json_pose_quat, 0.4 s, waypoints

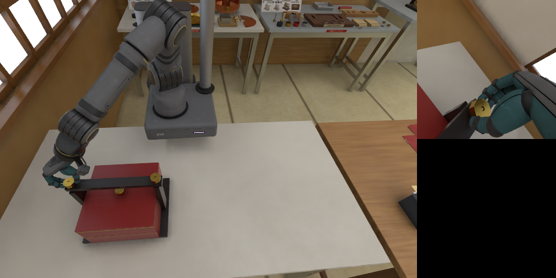R 420 -271 213, 0 2 -100, 14 -99 -2, 21, tips 14 23 104, 20 57 105, 5 55 105. Base. Camera 738 70 754, -63 9 -77, 10 99 4
{"arm": {"position": [0.420, -0.271, 0.213], "rotation": [0.011, -0.997, -0.072, -0.002], "gripper": 0.021, "thumb": [0.014, 0.023, 0.104], "index": [0.020, 0.057, 0.105], "middle": [0.005, 0.055, 0.105]}, "base": [0.000, 0.000, 0.000]}

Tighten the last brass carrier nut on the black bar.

{"arm": {"position": [0.422, -0.270, 0.214], "rotation": [0.001, -0.900, 0.437, -0.003], "gripper": 0.006, "thumb": [0.016, 0.038, 0.100], "index": [0.019, 0.048, 0.103], "middle": [0.005, 0.051, 0.103]}}
